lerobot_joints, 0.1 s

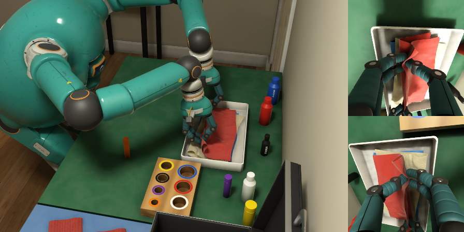R joints 111 80 -70 105 88 -84 -127, 570 -258 56, 20 -1 -98, -98 0 -20, 0, tips 0 -5 144, 12 8 144, -12 9 144. L joints 138 26 -93 73 -81 77 75, 570 -93 52, 19 -1 -98, 98 0 19, 0, tips 0 6 144, 12 -6 143, -12 -6 143. Torso joints 298. Base. Camera 677 -1164 847, -16 77 -62, 98 21 0
{"right_j1.pos": 111.4, "right_j2.pos": 79.6, "right_j3.pos": -69.5, "right_j4.pos": 105.4, "right_j5.pos": 88.1, "right_j6.pos": -84.0, "right_j7.pos": -127.2, "right_grip.pos": 0, "right_thumb_x.pos": 0.0, "right_thumb_y.pos": -5.2, "right_thumb_z.pos": 143.6, "right_index_x.pos": 11.5, "right_index_y.pos": 8.3, "right_index_z.pos": 144.1, "right_middle_x.pos": -11.5, "right_middle_y.pos": 9.4, "right_middle_z.pos": 144.5, "left_j1.pos": 137.6, "left_j2.pos": 26.3, "left_j3.pos": -93.1, "left_j4.pos": 72.8, "left_j5.pos": -80.9, "left_j6.pos": 76.7, "left_j7.pos": 74.7, "left_grip.pos": 0, "left_thumb_x.pos": 0.0, "left_thumb_y.pos": 6.4, "left_thumb_z.pos": 143.7, "left_index_x.pos": 11.5, "left_index_y.pos": -5.8, "left_index_z.pos": 142.8, "left_middle_x.pos": -11.5, "left_middle_y.pos": -6.2, "left_middle_z.pos": 143.1, "t1.pos": 298.3, "forward.pos": 0.0, "left.pos": 0.0, "turn_left.pos": 0.0}

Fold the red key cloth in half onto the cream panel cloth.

{"right_j1.pos": 111.5, "right_j2.pos": 79.5, "right_j3.pos": -69.5, "right_j4.pos": 105.5, "right_j5.pos": 88.4, "right_j6.pos": -84.5, "right_j7.pos": -127.0, "right_grip.pos": 0, "right_thumb_x.pos": 0.0, "right_thumb_y.pos": 9.9, "right_thumb_z.pos": 135.5, "right_index_x.pos": 11.5, "right_index_y.pos": -2.6, "right_index_z.pos": 138.8, "right_middle_x.pos": -11.5, "right_middle_y.pos": -2.9, "right_middle_z.pos": 138.8, "left_j1.pos": 137.7, "left_j2.pos": 27.0, "left_j3.pos": -93.0, "left_j4.pos": 74.7, "left_j5.pos": -80.9, "left_j6.pos": 76.7, "left_j7.pos": 75.9, "left_grip.pos": 0, "left_thumb_x.pos": 0.0, "left_thumb_y.pos": -1.7, "left_thumb_z.pos": 140.0, "left_index_x.pos": 11.5, "left_index_y.pos": 2.2, "left_index_z.pos": 138.6, "left_middle_x.pos": -11.5, "left_middle_y.pos": 2.4, "left_middle_z.pos": 138.6, "t1.pos": 298.3, "forward.pos": 0.0, "left.pos": 0.0, "turn_left.pos": 0.0}
